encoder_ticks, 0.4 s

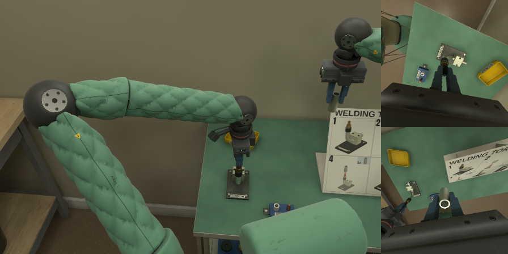R joints 138 41 -104 107 -51 98 -116, 612 -143 363, 0 0 -100, 0 -100 0, 24. L joints 155 37 -133 131 131 -66 164, 513 131 176, 0 0 -100, 99 14 0, 11. Torso joints 471. Camera -254 135 1038, 72 14 -68, 13 -99 -6
3621,2519,865,3271,1470,3158,732,24,3807,2468,533,3542,3543,1294,3910,11,471

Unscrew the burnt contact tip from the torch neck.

3621,2519,865,3271,1470,3158,733,0,3806,2468,535,3541,3544,1292,3906,21,471
